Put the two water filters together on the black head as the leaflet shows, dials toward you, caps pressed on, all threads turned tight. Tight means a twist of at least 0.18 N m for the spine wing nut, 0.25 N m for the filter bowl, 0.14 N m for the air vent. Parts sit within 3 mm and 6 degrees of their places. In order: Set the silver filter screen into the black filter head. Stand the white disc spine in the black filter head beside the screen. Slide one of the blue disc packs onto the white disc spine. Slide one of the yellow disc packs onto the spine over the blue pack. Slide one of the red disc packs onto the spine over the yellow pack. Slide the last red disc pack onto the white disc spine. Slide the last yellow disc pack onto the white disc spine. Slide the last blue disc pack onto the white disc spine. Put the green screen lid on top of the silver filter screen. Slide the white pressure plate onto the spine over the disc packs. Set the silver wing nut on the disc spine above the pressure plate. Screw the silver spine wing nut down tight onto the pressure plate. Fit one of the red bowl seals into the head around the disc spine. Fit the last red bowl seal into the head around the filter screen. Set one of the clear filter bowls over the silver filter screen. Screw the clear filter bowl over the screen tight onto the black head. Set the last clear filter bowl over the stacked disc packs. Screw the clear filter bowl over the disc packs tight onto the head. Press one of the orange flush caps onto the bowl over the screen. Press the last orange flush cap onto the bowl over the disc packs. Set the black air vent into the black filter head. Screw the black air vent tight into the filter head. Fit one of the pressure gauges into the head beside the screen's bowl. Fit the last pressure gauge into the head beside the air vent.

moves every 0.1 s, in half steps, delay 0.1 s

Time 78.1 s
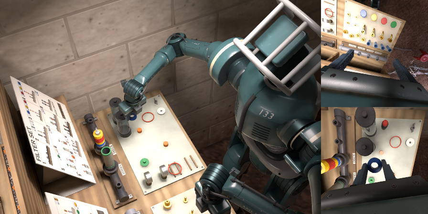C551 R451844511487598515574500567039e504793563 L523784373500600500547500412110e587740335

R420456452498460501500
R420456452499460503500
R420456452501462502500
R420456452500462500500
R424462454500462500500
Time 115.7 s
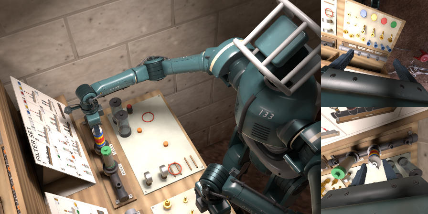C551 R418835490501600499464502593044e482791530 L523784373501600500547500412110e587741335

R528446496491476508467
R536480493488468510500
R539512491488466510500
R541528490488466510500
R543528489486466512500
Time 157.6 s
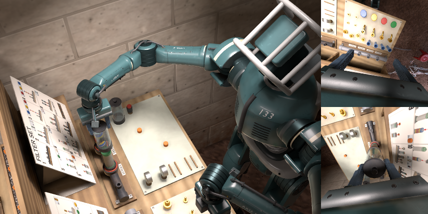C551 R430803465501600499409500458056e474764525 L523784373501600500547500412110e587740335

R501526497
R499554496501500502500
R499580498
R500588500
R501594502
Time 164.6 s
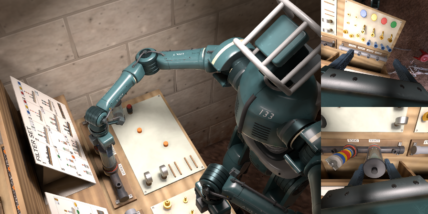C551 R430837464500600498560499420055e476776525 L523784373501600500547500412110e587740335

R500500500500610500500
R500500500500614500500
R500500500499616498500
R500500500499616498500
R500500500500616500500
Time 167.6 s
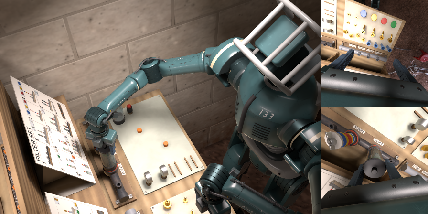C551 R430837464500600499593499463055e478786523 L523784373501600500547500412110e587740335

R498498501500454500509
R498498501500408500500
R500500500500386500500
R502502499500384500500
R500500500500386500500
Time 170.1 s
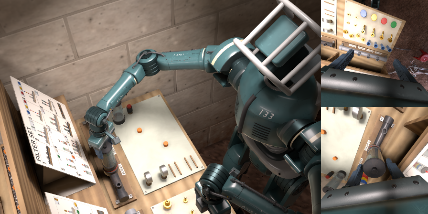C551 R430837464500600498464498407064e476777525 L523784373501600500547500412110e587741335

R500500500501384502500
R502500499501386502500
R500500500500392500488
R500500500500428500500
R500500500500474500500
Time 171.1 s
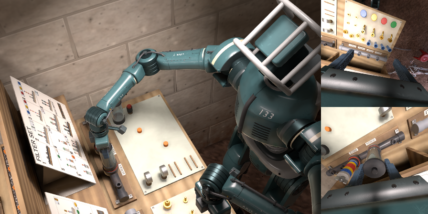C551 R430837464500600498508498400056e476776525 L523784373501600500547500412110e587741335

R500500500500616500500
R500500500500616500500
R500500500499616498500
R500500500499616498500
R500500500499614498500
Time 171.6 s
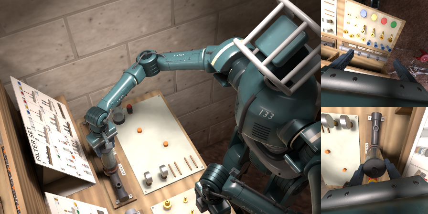C551 R430837464500600499418499442056e476778525 L523784373501600500547500412110e587741335

R500500500499614498500
R500500500499616498500
R500500500499616498500
R500500500499614498500
R500500500499614498500
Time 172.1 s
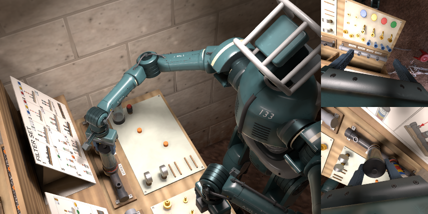C551 R430838464500600499408500540056e477780525 L523784373501600500547500412110e587741335

R500500500499614498500
R498500501497614499500
R498500501497616499500
R498500501497616499500
R497500499497616499500
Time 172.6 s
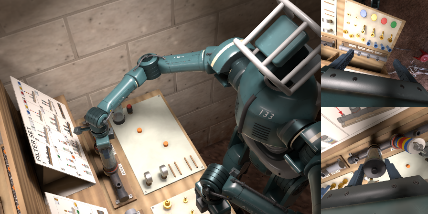C551 R430838464500600500487500599056e477782524 L523784372500600500547500412110e587741335

R497500499497614499500
R497500499497614499500
R498500501498616501500
R498500501498616501500
R498498501498614501500e502504503
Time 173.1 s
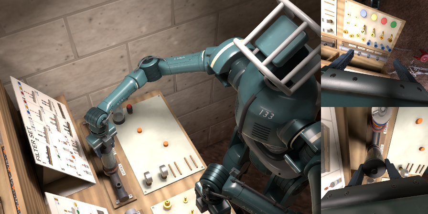C551 R430838464501600499578500563056e477784523 L523784372501600500547500412110e587741335

R497498499498614501500
R498498501498616501500
R498498501498610501500
R498498501499572503500
R498498501499534503500
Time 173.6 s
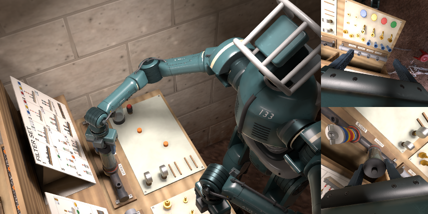C551 R430838464501600499596499471056e478786523 L523784372501600500547500412110e587740335

hold
hold
hold
R498498501501454502510
R498498501501408502509
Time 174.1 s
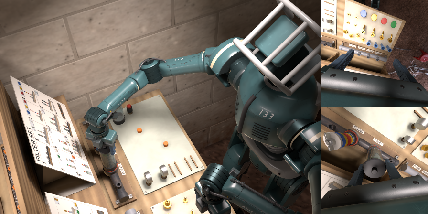C551 R430838464501600498594499465056e478786523 L523784372501600500547500412110e587740335

R500500500501386502500
R502502499500384500500
R500502500500386500500
R500500500500386500500
R500500500500386500500
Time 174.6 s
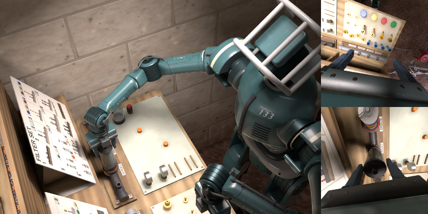C551 R430838464500600499580500560065e478784524 L523784373501600500547500412110e587740335

R502500499500384500500
R500500500500386500500
R500500500498386501500
R500500500498386501500
R502500499501386502500
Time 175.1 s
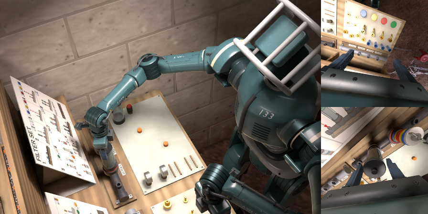C551 R430838464500600498490502599065e477782524 L523784373501600500547500412110e587740335

R500500500501384502500
R500500500500384500500
R498500501500384500500
R500500500500386500500
R500500500500386500500
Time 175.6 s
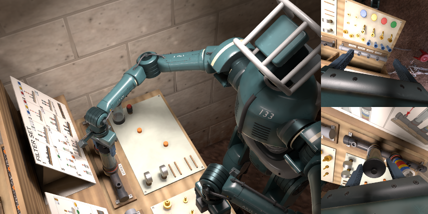C551 R430838464500600499410501543065e477780525 L523784373501600500547500412110e587740335

R500500500500386500500
R500500500500386500500
R500500500500384500500
R500500500500384500500
R500500500500384500500
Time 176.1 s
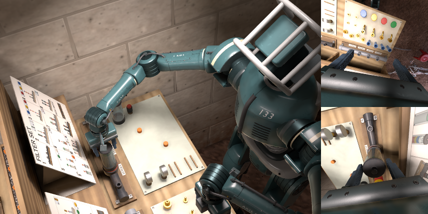C551 R430838464500600499417500445065e476778525 L523784373501600500547500412110e587740335

R500500500498386501500
R500500500498386501500
R500500500501386502500
R500500500501386502500
R502500499500384500500
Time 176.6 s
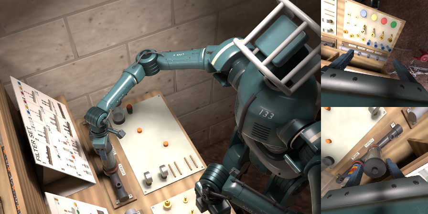C551 R430838464500600499504499400065e476777525 L523784373501600500547500412110e587740335

R500500500500392500488
R500500500500428500500
R500500500500474500500
R500500500500536500500
R500500500500586500500
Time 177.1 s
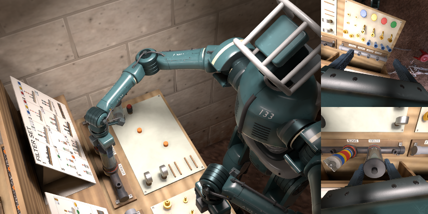C551 R430838464500600498560498420055e476776525 L523784372501600500547500412110e587740335

R500500500500610500500
R500500500500616500500
R500500500500616500500
R500500500499616498500
R500500500499614498500
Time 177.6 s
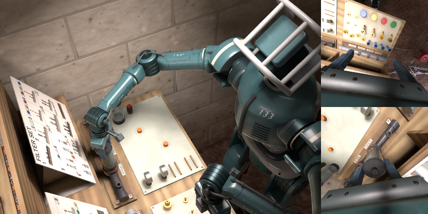C551 R430838464500600499466499406055e476777525 L523784373501600500547500412110e587740335

R500500500499616498500
R500500500499616498500
R500500500499614498500
R500500500500616500500
R500500500500616500500
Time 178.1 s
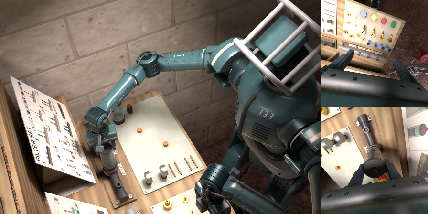C551 R430838464500600498402500480055e476779525 L523784373501600500547500412110e587740335

R500500500499616498500
R500500500499616498500
R498500501499616498500
R498500501499614498500
R498500501499616498500
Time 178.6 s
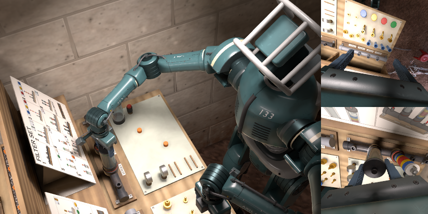C551 R430838464500600499433501574055e477781525 L523784373500600500547500412110e587740335

R498500501499616498500
R498500501499616498500
R498500501499608498500e500500500
R497500499497574499500
R497500499498538501500
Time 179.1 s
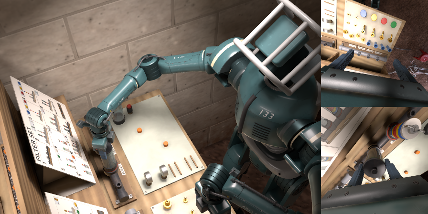C551 R430838464500600499522501597056e477782524 L523784373500600500547500412110e587741335

R500500500500514500500
hold
hold
hold
R500500500500504500509
hold
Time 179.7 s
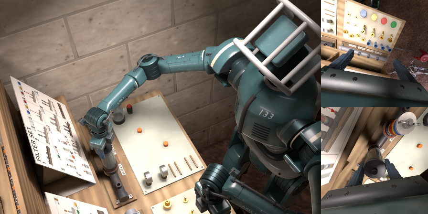C551 R430838464500600499530501595055e477782524 L523784373501600500547500412110e587741335

hold
hold
hold
hold
R502472499500500500506
R500444500
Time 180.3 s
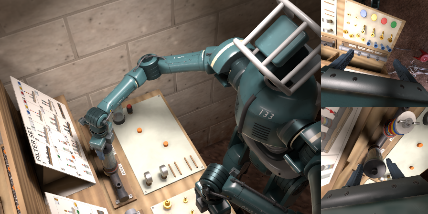C551 R430838464500600499532501595064e477782524 L523784373501600500547500412110e587741335

R499416506500498500500
R501412516500494500500
R503440544500482500500
R504480574500470500500
R503514592499464498500
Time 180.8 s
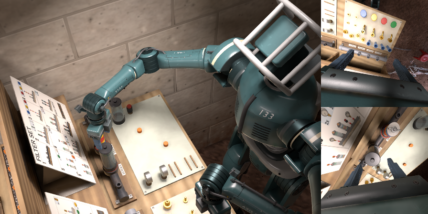C551 R430821468499600499526501596070e476775528 L523784372500600500547500412110e587741335

R502528594499464498500
R504534593502464499500
R504532593500464500500
R504532593500462500500
R505532595500462500500
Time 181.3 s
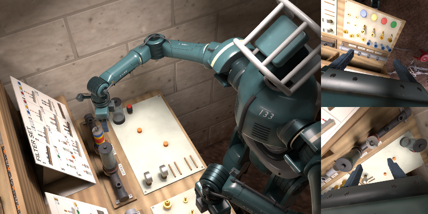C551 R430827492500600498494502600070e484775547 L523784372501600500547500412110e587741335

R504532593502464499500
R502532594500464500500
R502532594500462500500
R504532593500462500500
R503530592500464500500
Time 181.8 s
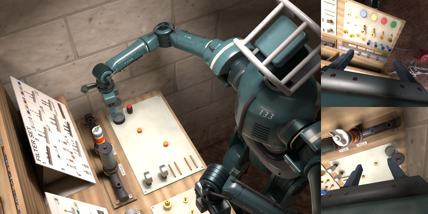C551 R431836517500600498462502592070e493773561 L523784373500600500547500412110e587741335

R504530589500464500500
R502524573501470502500
R503518551500480500500
R502508528500490500500
hold
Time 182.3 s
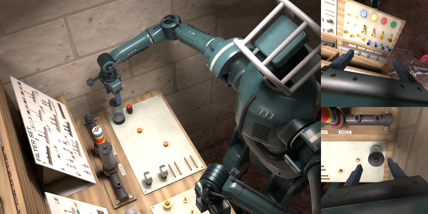C551 R432842537500600498438501578070e500770567 L523784373500600500547500412110e587741335

hold
R499500498
R499504498
R499522498
R500540500
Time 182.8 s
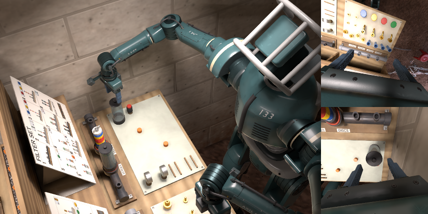C551 R432843538500600498437501578070e500770567 L523784373501600500547500412110e587741335

R500550500
R500550500
R500546500
R500538500
R500522500
